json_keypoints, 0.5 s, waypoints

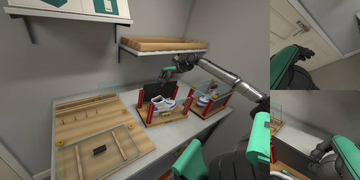R 452 -598 181, 11 24 -97, 96 -27 4, 0, tips 16 39 125, 24 54 125, 8 53 125, -10 43 56, -22 42 51. L 445 285 371, 0 1 -100, -100 0 0, 96, tips 15 12 123, 21 -106 124, 4 -106 125, -13 -107 122, -28 -104 102. Base. Head -42 26. Camera 129 -62 490, 61 -60 -52, -66 -75 9
{"right": {"points": [439.3, -626.6, 296.4, 442.4, -595.3, 180.2, 461.6, -600.8, 180.9], "thumb": [15.8, 39.1, 124.9], "index": [24.1, 54.3, 125.4], "middle": [7.6, 52.5, 125.4], "ring": [-10.1, 42.6, 56.1], "little": [-21.8, 41.7, 50.9]}, "left": {"points": [444.9, 284.5, 490.5, 386.8, 285.1, 370.6, 502.8, 285.3, 370.5], "thumb": [15.1, 12.0, 123.1], "index": [21.1, -105.7, 124.2], "middle": [4.0, -106.2, 125.3], "ring": [-12.5, -106.9, 121.5], "little": [-28.1, -104.4, 102.2]}, "base": [0.0, 0.0, 0.000], "head": [-0.728, 0.451]}

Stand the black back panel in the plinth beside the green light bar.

{"right": {"points": [438.6, -626.5, 257.0, 441.9, -595.3, 140.7, 461.1, -600.8, 141.5], "thumb": [16.2, 51.4, 120.8], "index": [22.9, 49.2, 123.6], "middle": [6.0, 44.2, 121.0], "ring": [-10.2, 42.8, 56.0], "little": [-21.4, 41.7, 50.8]}, "left": {"points": [444.7, 284.8, 490.6, 386.6, 285.4, 370.6, 502.6, 285.6, 370.5]}, "base": [-0.1, -0.1, 0.000]}
